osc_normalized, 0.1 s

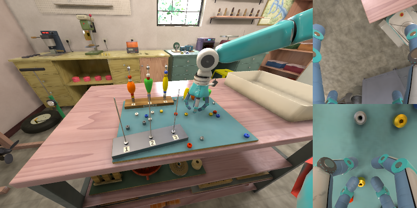R 391 -404 49, -1 0 -100, -65 76 0, 29, tips 0 -22 123, 21 0 123, 0 21 123, -21 0 123. L 476 258 403, 0 0 -100, 0 -100 0, 126, tips 0 73 123, 73 0 123, 0 -73 123, -73 0 123. Base. Head -32 34. Camera 151 -46 340, 70 -43 -57, -52 -85 0

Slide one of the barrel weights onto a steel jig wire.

[0.001, -0.055, 0.026, 0.000, 0.000, 0.000, 0.52, 0.000, 0.000, 0.000, 0.000, 0.000, 0.000, 0.000, 0.000, 0.000, 0.000, 0.000, 0.000, 0.000, 0.000, 0.000, 0.000, 0.000, 0.000, -1.00, 0.000, 0.000, 0.000, 0.000, 0.000, 0.000, 0.000, 0.000, 0.000, 0.000, 0.000, 0.000, 0.000, 0.000, 0.000, 0.000, 0.000]
